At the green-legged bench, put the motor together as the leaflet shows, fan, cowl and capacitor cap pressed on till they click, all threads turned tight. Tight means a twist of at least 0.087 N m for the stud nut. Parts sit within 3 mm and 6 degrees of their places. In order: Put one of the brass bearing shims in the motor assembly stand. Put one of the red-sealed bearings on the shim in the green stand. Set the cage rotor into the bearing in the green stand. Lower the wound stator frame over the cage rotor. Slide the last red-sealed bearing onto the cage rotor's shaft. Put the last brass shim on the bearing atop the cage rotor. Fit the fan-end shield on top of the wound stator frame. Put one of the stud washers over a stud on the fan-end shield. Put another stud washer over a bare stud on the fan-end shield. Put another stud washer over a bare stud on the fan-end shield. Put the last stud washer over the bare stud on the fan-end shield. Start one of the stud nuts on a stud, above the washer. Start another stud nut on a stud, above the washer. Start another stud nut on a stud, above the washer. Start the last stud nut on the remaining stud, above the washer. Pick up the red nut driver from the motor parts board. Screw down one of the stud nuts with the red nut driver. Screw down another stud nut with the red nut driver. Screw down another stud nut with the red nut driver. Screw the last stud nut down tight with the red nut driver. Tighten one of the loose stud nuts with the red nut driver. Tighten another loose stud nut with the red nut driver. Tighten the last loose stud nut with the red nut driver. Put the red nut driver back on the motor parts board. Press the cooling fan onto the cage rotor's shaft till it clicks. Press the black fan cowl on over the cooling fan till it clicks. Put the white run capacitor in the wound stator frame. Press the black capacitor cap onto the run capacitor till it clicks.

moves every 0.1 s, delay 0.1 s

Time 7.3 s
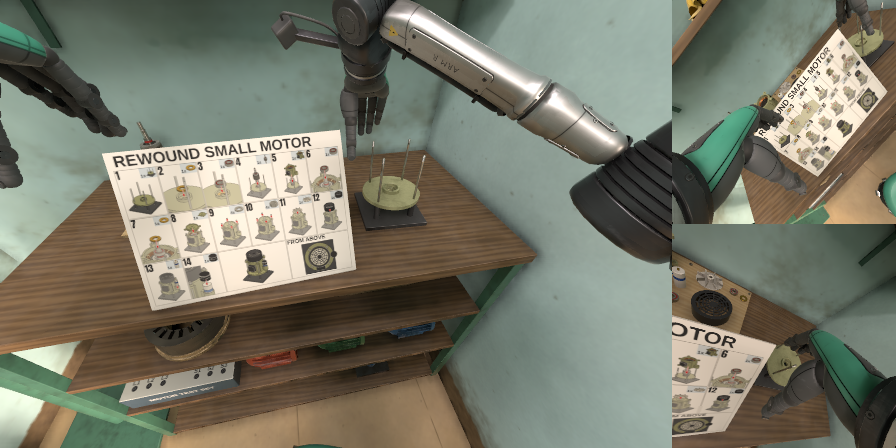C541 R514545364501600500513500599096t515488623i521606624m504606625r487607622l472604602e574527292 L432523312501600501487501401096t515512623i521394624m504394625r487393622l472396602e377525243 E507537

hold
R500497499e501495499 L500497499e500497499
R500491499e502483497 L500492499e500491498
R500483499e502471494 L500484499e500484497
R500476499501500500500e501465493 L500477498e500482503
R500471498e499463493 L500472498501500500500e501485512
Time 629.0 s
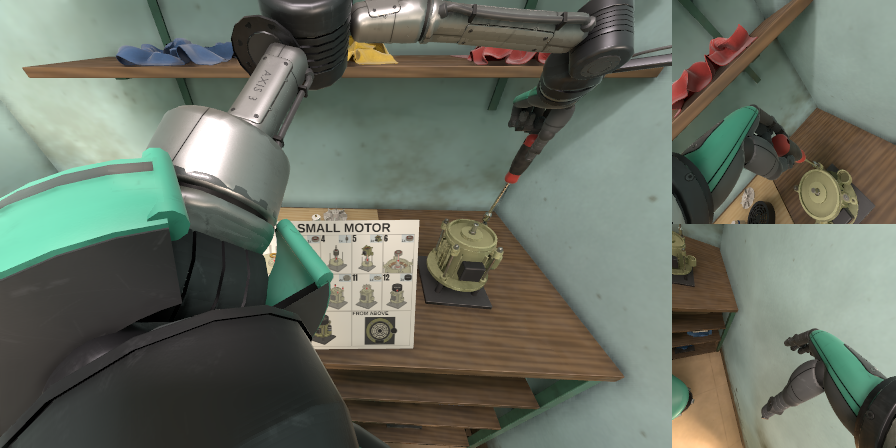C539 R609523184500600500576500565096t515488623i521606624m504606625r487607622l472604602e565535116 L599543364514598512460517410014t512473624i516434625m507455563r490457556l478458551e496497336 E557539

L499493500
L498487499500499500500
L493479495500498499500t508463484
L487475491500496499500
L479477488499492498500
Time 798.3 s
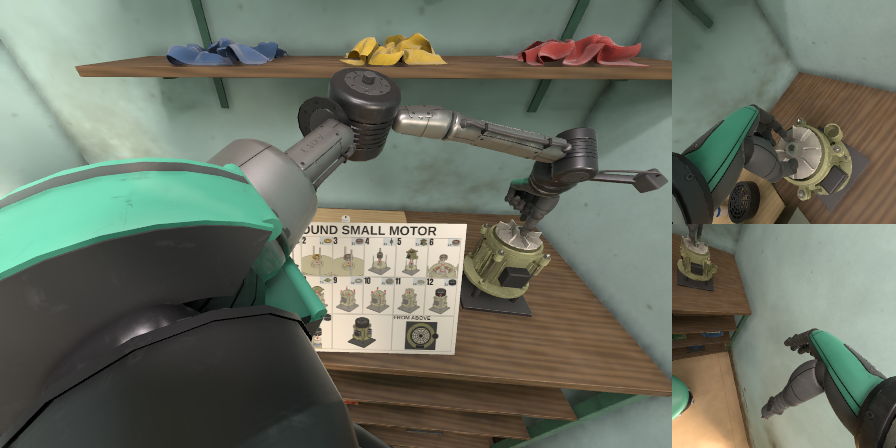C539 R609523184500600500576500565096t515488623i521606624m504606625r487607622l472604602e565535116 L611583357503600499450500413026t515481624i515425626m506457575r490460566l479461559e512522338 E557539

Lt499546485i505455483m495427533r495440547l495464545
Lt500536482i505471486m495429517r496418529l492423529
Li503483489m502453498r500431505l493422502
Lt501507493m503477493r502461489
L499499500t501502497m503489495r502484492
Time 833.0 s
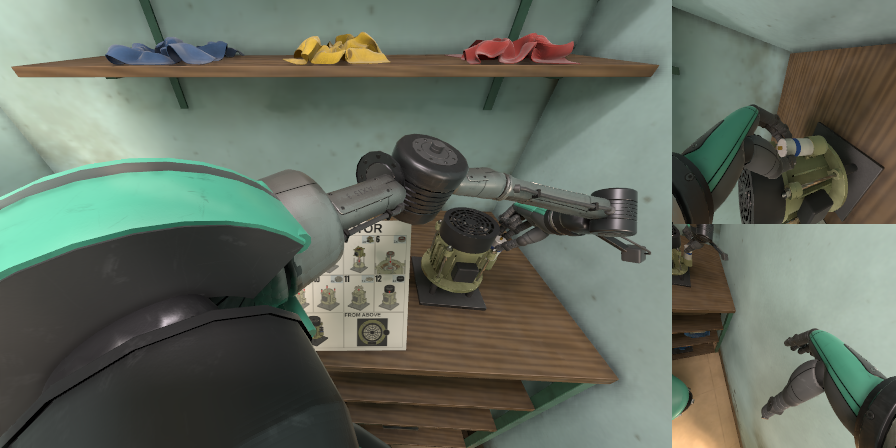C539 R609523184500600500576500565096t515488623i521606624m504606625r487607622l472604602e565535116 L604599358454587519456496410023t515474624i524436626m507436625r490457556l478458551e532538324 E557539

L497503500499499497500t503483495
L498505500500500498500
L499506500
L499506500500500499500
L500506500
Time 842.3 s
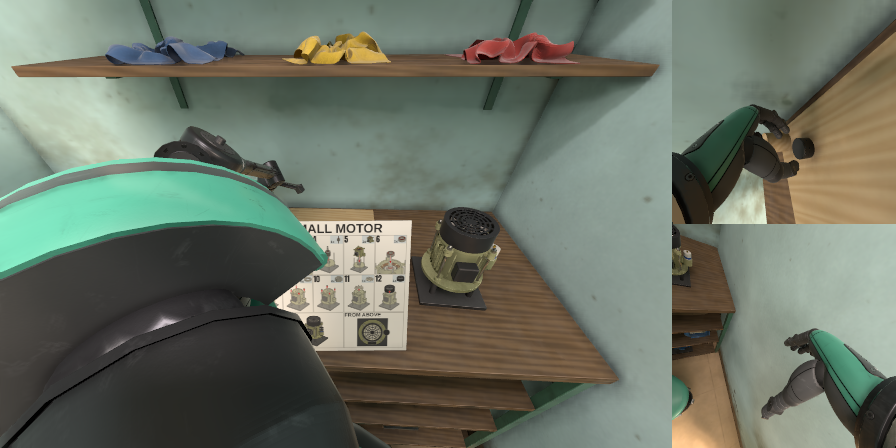C539 R609522184500600500576500565096t515488623i521606624m504606625r487607622l472604602e566535116 L430627436451587490520500402046t515484625i524423625m506423625r490460566l478461559e449542344 E557539

hold
Re495496498 L498507498t500502500i500498500m500498500e508500503
L497514497500499501500t500505500i500495500m500495500e511505501
L498516497e512508502
L499517498t500503500
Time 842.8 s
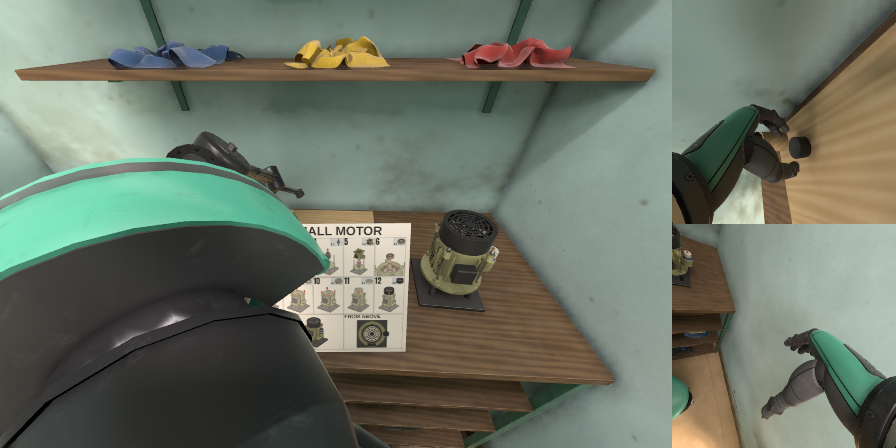C539 R609524184500600500576500565096t515488623i521606624m504606625r487607622l472604602e565536116 L429632436451586489521500402052t515486625i524420625m506420625r490460566l478461559e452545344 E557539

L500510500
L500506500
L500502500
hold
hold
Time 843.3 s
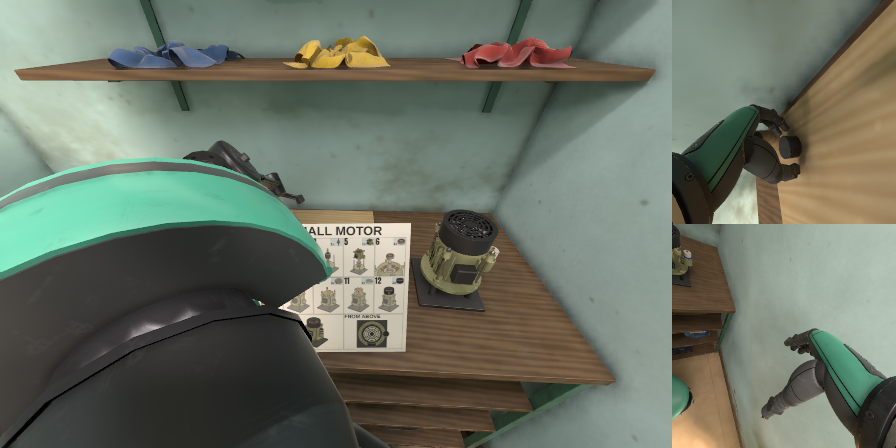C539 R609524184500600500576500565096t515488623i521606624m504606625r487607622l472604602e564535116 L429636436451586489521500402055t515488625i524418625m506418625r490460566l478461559e455548345 E557539

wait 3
Lt500494500i500505500m500505500
hold
Lm500505500
Lt500496500i500505500m500505500
Lt500496500m500505500
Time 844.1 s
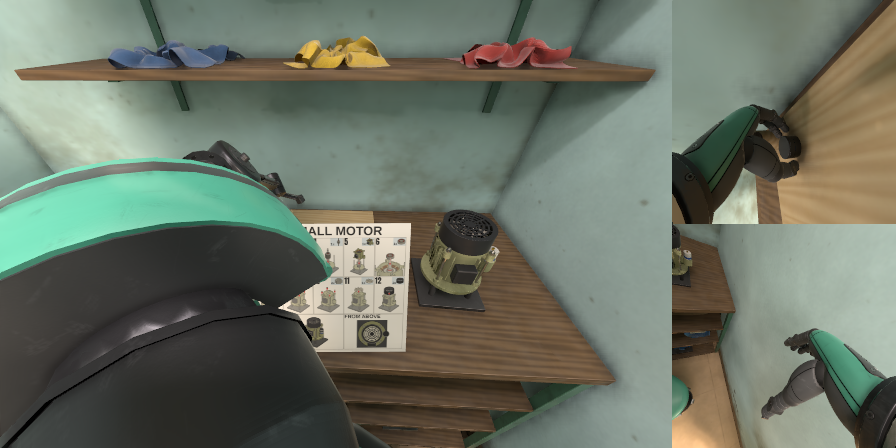C539 R609524184500600500576500565096t515488623i521606624m504606625r487607622l472604602e564535115 L429636436451586489521500402047t515484625i523420625m506422625r490460566l478461559e455548345 E557539

Lt500496500i500505500m500505500
Lt500496500i500505500m500505500
Lt500496500m500505500
Lt500496500i500505500m500505500
Lt500495500i500505500m500502500
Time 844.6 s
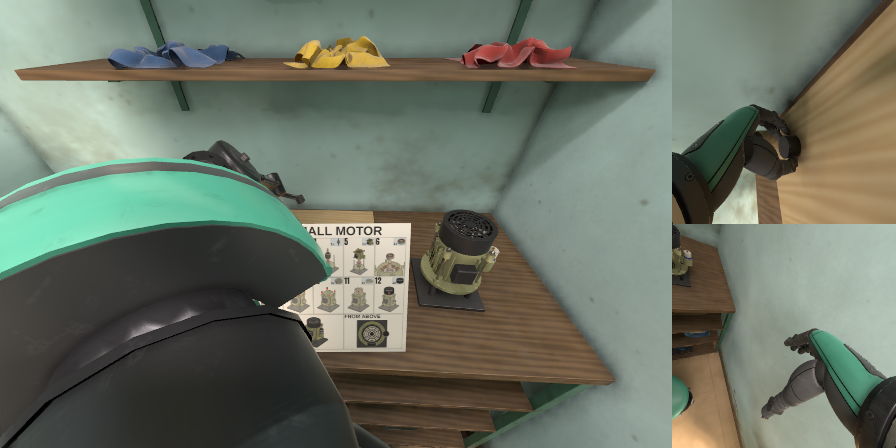C539 R609524184500600500576500565096t515488623i521606624m504606625r487607622l472604602e564535116 L429636436451586489521500402036t515478625i523425625m506430625r490460566l478461559e455548345 E557539

Lt500500499m500500499
Li501505500
Li501505500
Li500506500
Lt500501500i500507499m500499500
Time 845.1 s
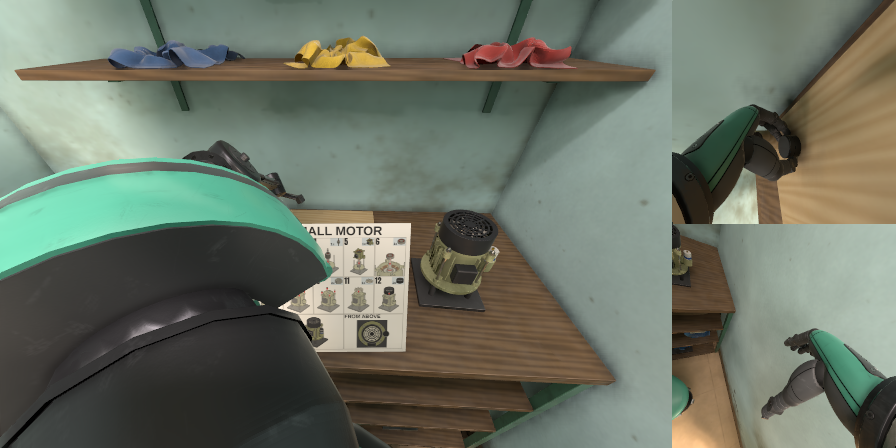C539 R609524184500600500576500565096t515488623i521606624m504606625r487607622l472604602e564535116 L429636436451586489521500402034t515478624i524428626m506430625r490460566l478461559e455548345 E557539

Li500508499
Lt500494500i500505499m500502500
Lt501481496i499509498m500508498r500500498l501500498
Lt503470491i498514496m500513496r500500497
Lt503469490i498517495m500513495l501500497
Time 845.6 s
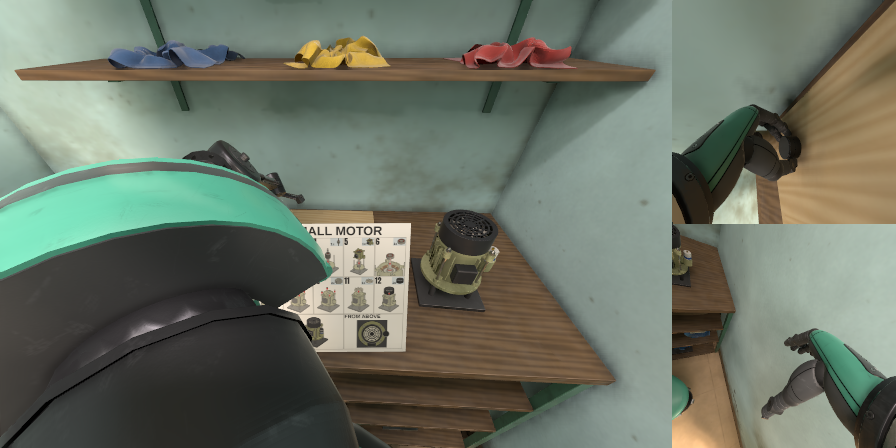C539 R609524184500600500576500565096t515488623i521606624m504606625r487607622l472604602e564535116 L429635436451586489521500402031t515477624i524431626m506432625r490460566l478461559e455548345 E557539

Lt504470490i498519494m500514495r500500497
Lr500500497l501500497
hold
Lr500500497l500500498
Lt504470489l500500498
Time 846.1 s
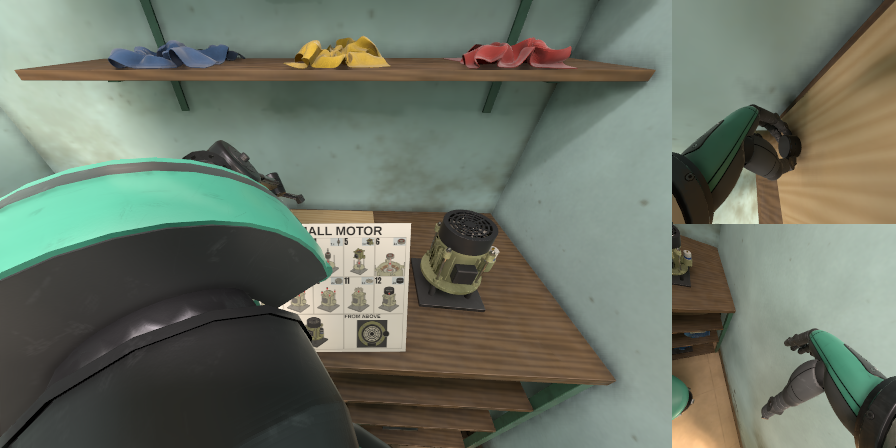C539 R609524184500600500576500565096t515488623i521606624m504606625r487607622l472604602e564535116 L429635436451586489521500402028t515476624i525432626m507433625r490460560l479461555e455548345 E557539

L501498499
L502492499t505470489r500499498l500499498
L505483498500501500500t504473491i497517495m499511496r500499498
L510475496t504479494i497514496m499508497r500499498
L521474490500503500500r500499498l500499499
L535476484500504500500t504475493i497516496m500510497
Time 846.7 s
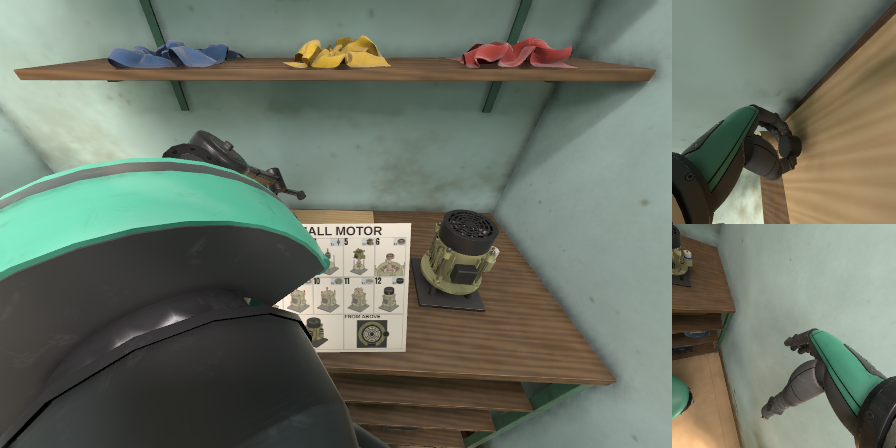C539 R609524184500600500576500565096t515488623i521606624m504606625r487607622l472604602e564535115 L431630434450586490520500402028t515476624i524431626m506433625r490459557l479460552e449543343 E557539

L545478480500505500500t503472491i498517495m500511496r499499499l500499499
L550479478500505500500t503469489i498519494m500512495r499498499
L550480477500506500500
L551481477499506500500
L551482477499505500500t504469489
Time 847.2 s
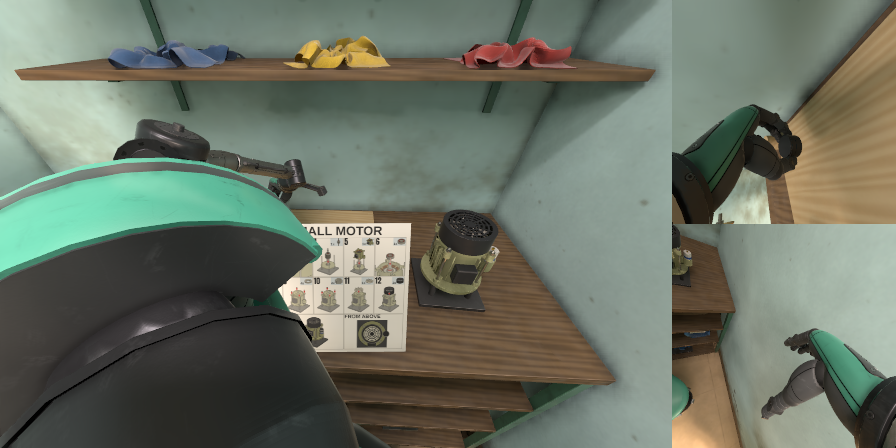C539 R609524184500600500576500565096t515488623i521606624m504606625r487607622l472604602e565535116 L450620426450586494513501401028t516476624i525432626m506434624r490458556l478459551e439537339 E557539

L551481476499505500500
L551481476499505500500
L551481477499505500500
L551482477499506500500
L551482476499506500500
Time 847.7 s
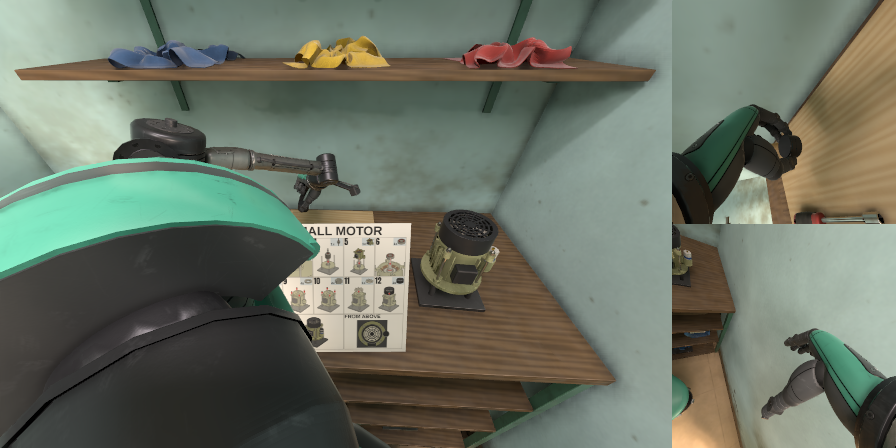C539 R609524184500600500576500565096t515488623i521606624m504606625r487607622l472604602e565535116 L479609414450586499502501400028t515476624i525432626m506434624r490457556l478459551e440536340 E557539

L550481477499506500500
L550481477500505500500
L550481477500505500500t504472491i497517495m500510497
L551481477500505500500t504478494i497514496m500507498e527496511
L551481477499506500500e531495511
